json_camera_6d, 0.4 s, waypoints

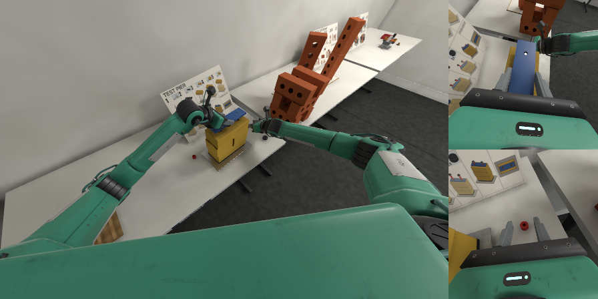R 164 -161 919, -45 -25 86, 85 -42 32, 45. L 11 -135 664, 60 -7 80, 67 60 -45, 50. Base. Camera 691, 0 -60 -80
{"right": {"position": [0.164, -0.161, 0.919], "rotation": [-0.283, -0.869, -0.406, 0.848, -0.424, 0.318], "gripper": 0.045}, "left": {"position": [0.011, -0.135, 0.664], "rotation": [0.444, -0.800, -0.403, 0.668, 0.595, -0.447], "gripper": 0.050}, "base": [0.000, 0.000, 0.000]}

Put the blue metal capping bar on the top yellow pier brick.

{"right": {"position": [0.164, -0.162, 0.920], "rotation": [-0.287, -0.868, -0.405, 0.850, -0.426, 0.310], "gripper": 0.045}, "left": {"position": [0.011, -0.123, 0.679], "rotation": [0.456, -0.793, -0.404, 0.660, 0.606, -0.444], "gripper": 0.040}, "base": [0.000, 0.000, 0.000]}
